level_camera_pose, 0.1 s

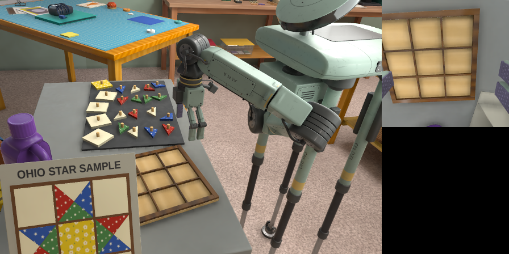R 25 498 787, 0 100 0, 39 0 -92, 120. Base. Camera 750, 4 53 85, 100 -7 0
R506625447500600500539500408120 B500500500

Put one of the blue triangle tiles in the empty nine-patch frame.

B490465480
